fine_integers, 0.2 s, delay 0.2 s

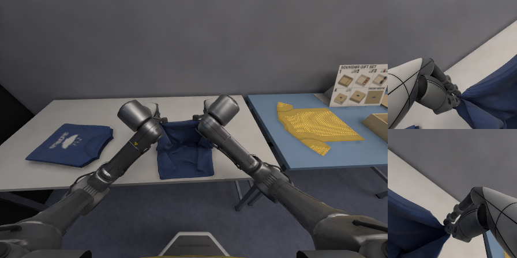R 619 -64 215, 24 1 -97, 97 7 24, 0, tips 18 45 133, 27 56 136, 3 48 134, -12 50 131. L 609 179 203, 24 2 -97, -97 -7 -24, 0, tips 17 -41 134, 26 -55 136, 7 -54 137, -11 -51 131. Base. Head 0 46. Camera 136 1 646, 69 0 -72, 0 -100 0
61856,-6385,21503,20165,21686,2638,0,1763,4464,13346,2651,5610,13634,329,4835,13353,-1150,4971,13077,60865,17861,20268,-21573,20149,-2468,0,1692,-4090,13445,2551,-5476,13591,747,-5352,13675,-1115,-5129,13132,0,0,0,15,8041

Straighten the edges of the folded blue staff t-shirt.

67343,-5961,25901,20322,21843,2410,2,2206,7953,11407,1844,3001,12370,507,4209,12940,-1147,5136,13140,66106,18325,24299,-21727,20314,-2201,0,2192,-7991,11348,1897,-3093,12369,533,-3936,12845,-1114,-5191,13134,2,2,0,26,8042
